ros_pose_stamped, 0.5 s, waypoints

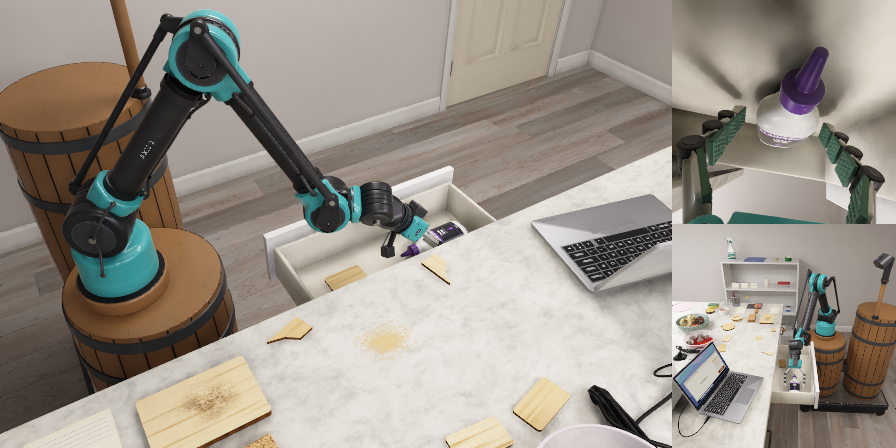R 477 642 26, 0 71 -71, -100 0 -1, 95. Camera 1267 -75 969, -66 37 -65, 50 87 -1
pose: {position: {x: 0.4769, y: 0.6419, z: 0.0259}, orientation: {x: -0.654, y: 0.652, z: 0.269, w: 0.273}}
gripper: {position: 0.0953}

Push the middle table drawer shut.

pose: {position: {x: 0.4769, y: 0.6352, z: 0.0565}, orientation: {x: -0.656, y: 0.653, z: 0.264, w: 0.271}}
